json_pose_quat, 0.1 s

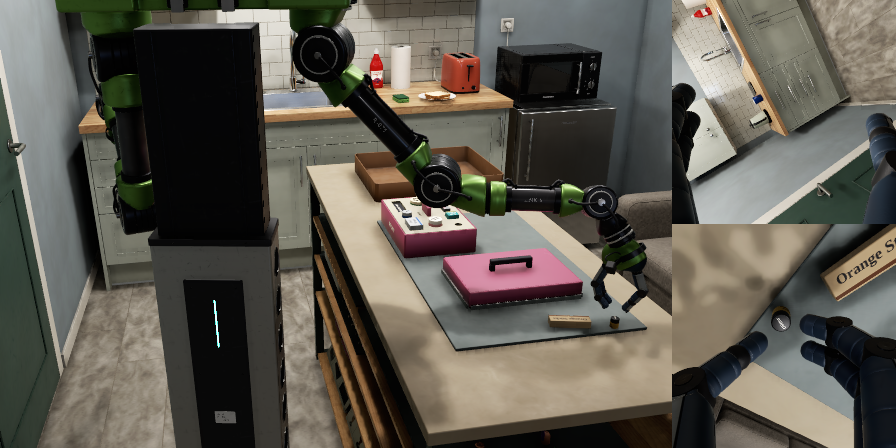R -36 -869 70, 1 1 -100, 55 84 1, 25, tips 0 -21 146, 12 20 146, -12 20 146. L 499 349 307, 89 -10 -45, -36 45 -82, 126, tips 0 75 145, 12 -74 147, -12 -74 147. Base. Camera -1432 -330 827, 92 5 -38, 5 -100 -2
{"right": {"position": [-0.036, -0.869, 0.070], "rotation": [0.002, 0.285, 0.959, 0.004], "gripper": 0.025, "thumb": [0.000, -0.021, 0.146], "index": [0.012, 0.020, 0.146], "middle": [-0.012, 0.020, 0.146]}, "left": {"position": [0.499, 0.349, 0.307], "rotation": [0.423, -0.423, 0.739, -0.309], "gripper": 0.126, "thumb": [0.000, 0.075, 0.145], "index": [0.012, -0.074, 0.147], "middle": [-0.012, -0.074, 0.147]}, "base": [0.000, 0.000, 0.000]}

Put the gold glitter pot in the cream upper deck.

{"right": {"position": [-0.039, -0.874, 0.057], "rotation": [-0.002, 0.288, 0.958, 0.000], "thumb": [0.000, -0.022, 0.145], "index": [0.012, 0.021, 0.146], "middle": [-0.012, 0.021, 0.146]}}
